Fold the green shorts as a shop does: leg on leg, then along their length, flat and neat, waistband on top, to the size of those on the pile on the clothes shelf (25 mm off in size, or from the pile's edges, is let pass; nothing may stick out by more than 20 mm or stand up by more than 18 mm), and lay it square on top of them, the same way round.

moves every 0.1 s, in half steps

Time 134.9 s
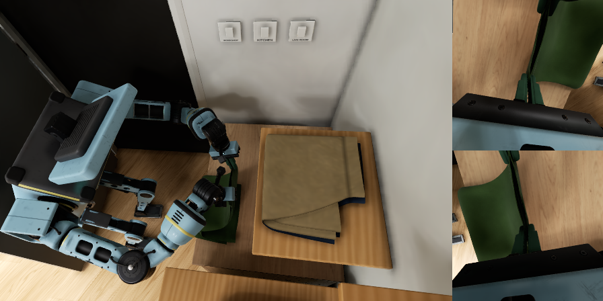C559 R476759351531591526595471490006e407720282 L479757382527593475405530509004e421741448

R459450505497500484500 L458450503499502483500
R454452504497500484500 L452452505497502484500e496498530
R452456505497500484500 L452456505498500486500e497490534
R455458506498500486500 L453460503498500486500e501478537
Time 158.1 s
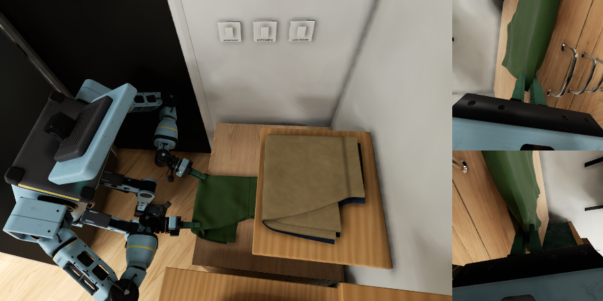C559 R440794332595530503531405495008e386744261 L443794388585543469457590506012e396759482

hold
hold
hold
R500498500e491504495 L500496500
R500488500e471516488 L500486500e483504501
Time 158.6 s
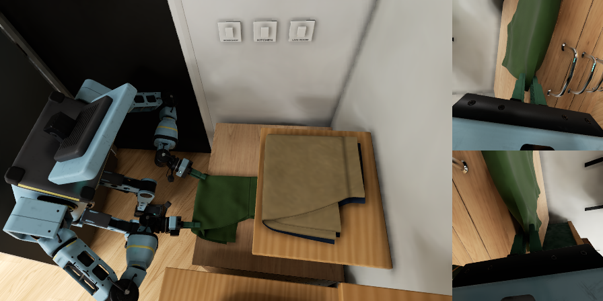C559 R440794332595530503531405495008e386745261 L443794388585543469457590506012e396758482

R501476497e454516485 L501474502e468504503
R501462497e449508487 L500464500e461496501
R500454500e449500492 L500454500e464488498
R500448500e452496494 L500446500e466484497
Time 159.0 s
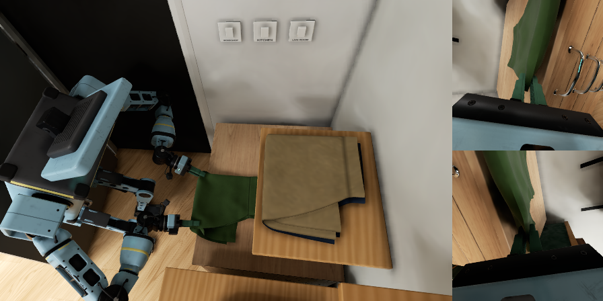C559 R440786332595531503531405495008e375746258 L444786388585543469457590506011e389758482

R500452500499500498500e462488497 L500452500499500498500e473480498
R500458500e472482501 L501460502e480476498
R500464500e475480502 L501464502e481474497
R499458498e475480502 L500458500e483474496
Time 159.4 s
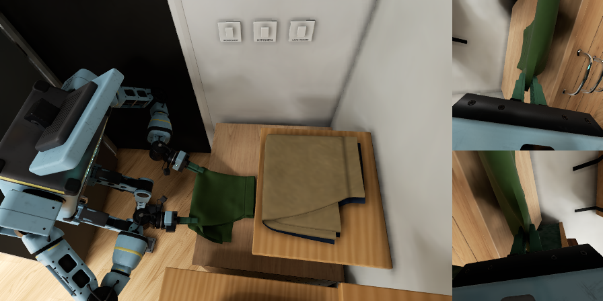C559 R440776332595530503530405495009e368743258 L444776388585543469457590506012e384753482

R500458500e477480501 L500458500e483474496
R500464500e479478502 L500462500e485474496
R500462500e478478505 L500462500e485474496
R500458500e478478505 L500460500e485472496
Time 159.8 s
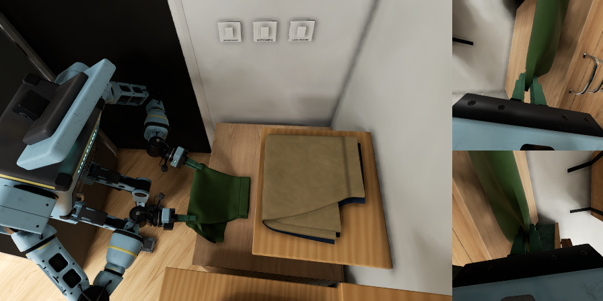C559 R440767332595530503530405496009e364738259 L444767388585543469457590506012e381747481

R500458500e478476505 L501460502e485472496
R500462500e478476505 L499462503e483472496
R500462500e476478506 L500460500501500497500e484472494
R499462498e475478508 L500460500e484472494
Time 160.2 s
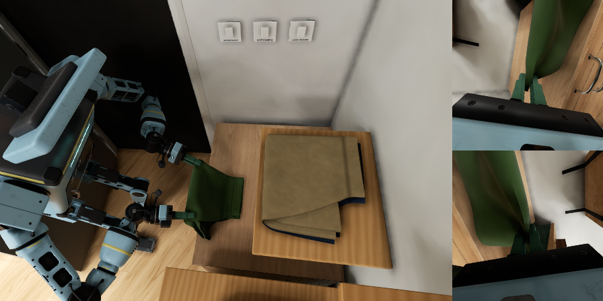C559 R440758332595530503530405495009e359733260 L444758388585542469458590506012e377740480

R499460498e473480509 L498460501e482472493
R499462498e470482511 L498462501e479474492
R498472501e467484514 L498470501500500500500e475474491
R498484501500500500500e466492517 L498484501501500502500e472482490
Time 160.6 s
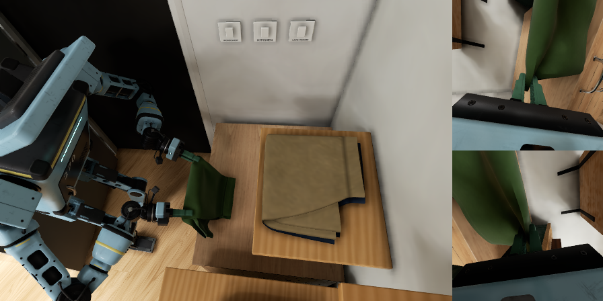C559 R440751332595530503530405495009e352729262 L444751388585542469458590506012e372734478

R498496501e471506514 L498498501e476498491
R497502499e483510507
R497500499500500500500e494506502
hold
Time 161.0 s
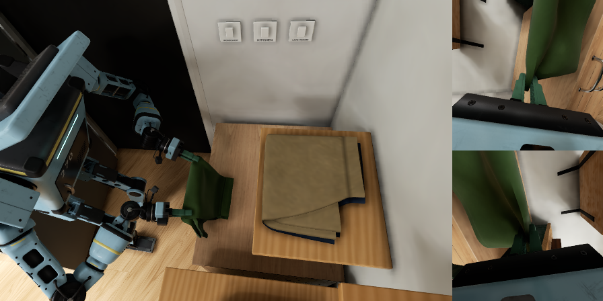C559 R440750332595530503530405495009e348730264 L443751388585543469457590507012e369734477

hold
hold
hold
hold
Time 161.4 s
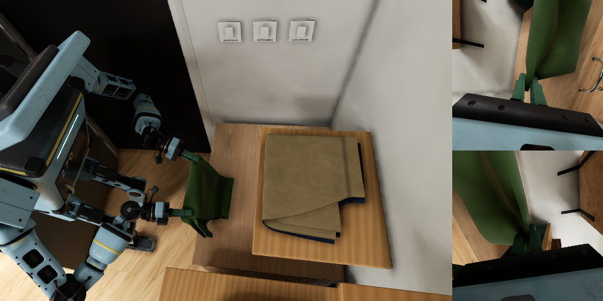C559 R440750332595530503531405495009e348730264 L443751388585543469457590507012e369734477

hold
hold
hold
hold
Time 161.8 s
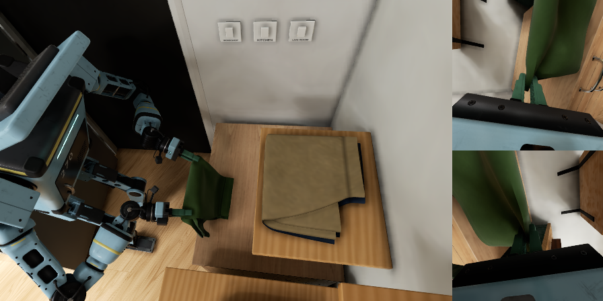C559 R440750332595530503531405495009e348730264 L443751388585543469457590507012e369734477

R500498500
hold
hold
hold
